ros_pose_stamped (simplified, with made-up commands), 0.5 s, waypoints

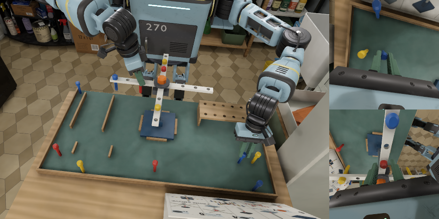R 468 -69 1110, -11 24 -96, -94 -34 3, 33. L 613 333 927, 26 0 -97, 0 -100 0, 17. Base. Camera 1061 30 1630, -66 -1 -75, -8 99 7
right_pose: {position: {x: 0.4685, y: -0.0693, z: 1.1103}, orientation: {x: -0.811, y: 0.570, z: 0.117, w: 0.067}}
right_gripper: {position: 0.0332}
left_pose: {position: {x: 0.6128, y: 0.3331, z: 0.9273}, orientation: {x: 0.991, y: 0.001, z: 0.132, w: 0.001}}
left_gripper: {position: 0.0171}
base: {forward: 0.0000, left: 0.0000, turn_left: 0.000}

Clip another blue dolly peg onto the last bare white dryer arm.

right_pose: {position: {x: 0.4789, y: -0.0833, z: 1.1379}, orientation: {x: -0.800, y: 0.584, z: 0.121, w: 0.070}}
left_pose: {position: {x: 0.6070, y: 0.3266, z: 0.9719}, orientation: {x: 0.991, y: 0.001, z: 0.132, w: 0.001}}
left_gripper: {position: 0.0094}
base: {forward: 0.0000, left: -0.0001, turn_left: 0.000}
